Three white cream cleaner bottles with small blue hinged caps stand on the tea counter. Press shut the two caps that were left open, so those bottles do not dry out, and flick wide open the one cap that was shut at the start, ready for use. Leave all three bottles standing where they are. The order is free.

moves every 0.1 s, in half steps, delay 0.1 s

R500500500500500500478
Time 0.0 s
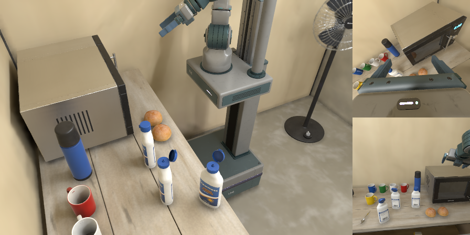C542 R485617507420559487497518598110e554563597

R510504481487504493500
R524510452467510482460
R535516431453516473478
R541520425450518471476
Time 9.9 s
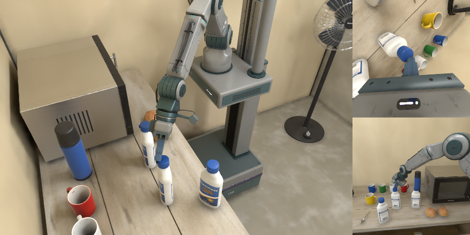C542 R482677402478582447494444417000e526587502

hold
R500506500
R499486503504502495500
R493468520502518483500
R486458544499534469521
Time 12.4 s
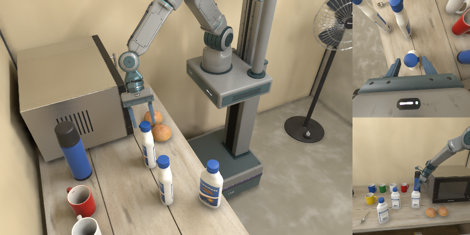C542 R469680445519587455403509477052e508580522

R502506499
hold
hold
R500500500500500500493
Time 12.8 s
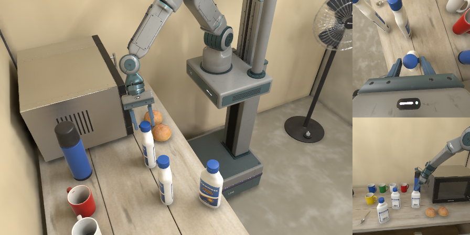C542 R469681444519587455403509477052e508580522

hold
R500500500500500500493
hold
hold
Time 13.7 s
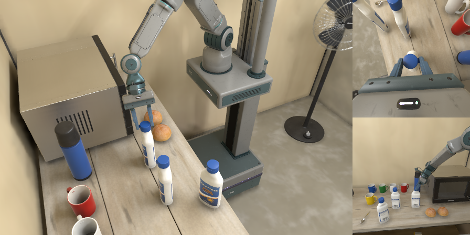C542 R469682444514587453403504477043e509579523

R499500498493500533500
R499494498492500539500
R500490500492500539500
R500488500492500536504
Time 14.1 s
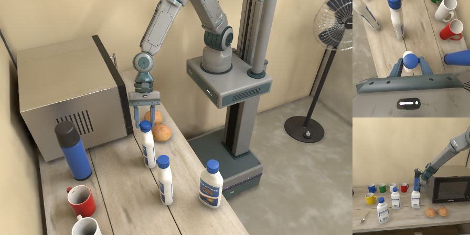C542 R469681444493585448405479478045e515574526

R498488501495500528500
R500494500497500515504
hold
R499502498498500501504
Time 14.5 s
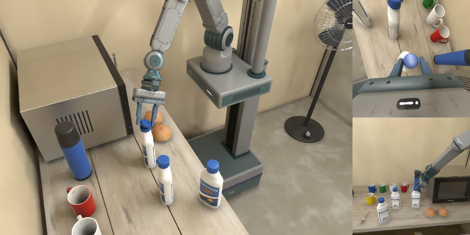C542 R469679445483582446408466478044e518572529

hold
R499504498500500500500
hold
hold
hold
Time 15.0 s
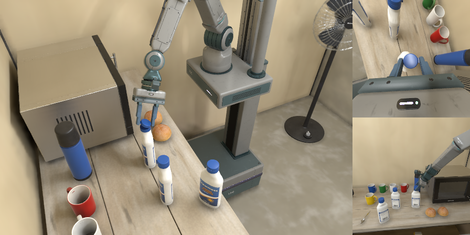C542 R469679445483582446408466478044e517572529

hold
hold
R499502498
R499500498500500500514
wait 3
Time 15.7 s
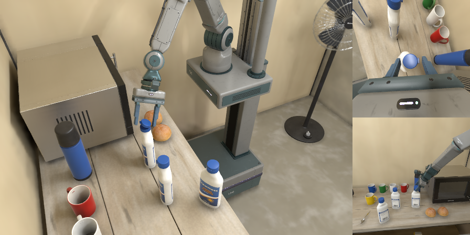C542 R469679444483582446408467478058e517572529

hold
R504508503502500495500
R508514502503500489500
R513506502504500486500
R516490505504500486500
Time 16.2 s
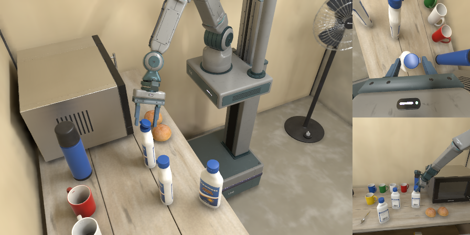C542 R470681445487584447407471478058e517573528

R520476507502500487500
R524474507502500487500
R532474508502500487500
R536478508503500489500
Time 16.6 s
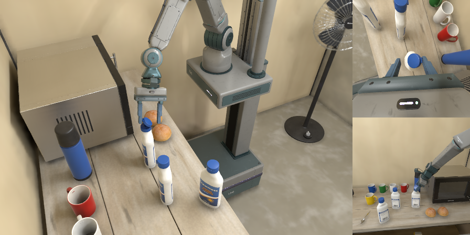C542 R474676446495586449404481477058e521570530

R537484509503500489500
R534492508501500490500
R529500507501500493500
R526506506502500495500
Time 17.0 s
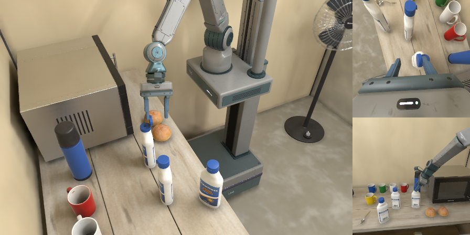C542 R482673448501587450403488477058e524569532

R521508505
R514510504
hold
hold
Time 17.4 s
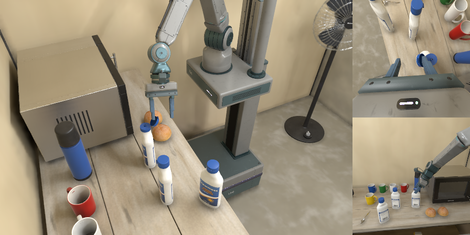C542 R486675448503587451403490477058e524568532

R500500500
hold
R500494500500500500503
R501468502
R504438507500500500532
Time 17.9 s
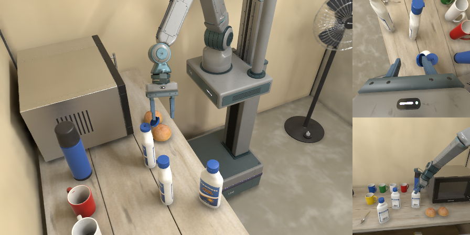C542 R486674448503587451403490477058e526568533

R510418518
R514416526500500500540
R515424528500500500520
R514438525
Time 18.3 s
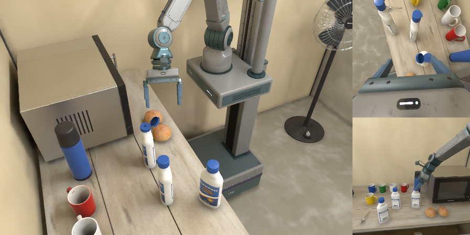C542 R488658452502587451403490477110e533562543

R506466515
R501488506
R500500500
hold
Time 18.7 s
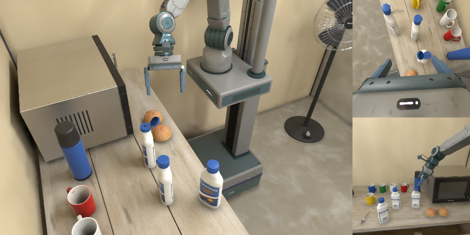C542 R489651455503587451403490477110e535561547

hold
hold
hold
hold
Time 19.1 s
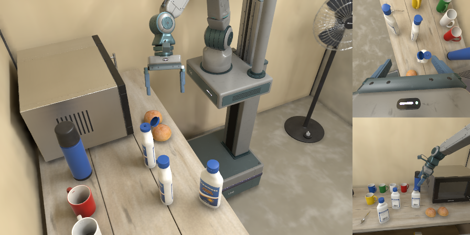C542 R489651455503587451403490477110e535561546

R500500500
hold
hold
hold
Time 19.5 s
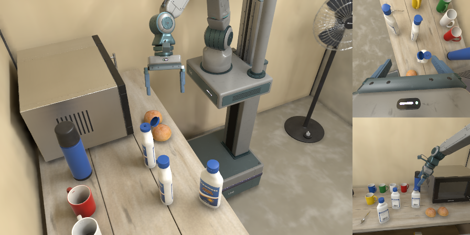C542 R489651455503587451403490477110e535561546

done
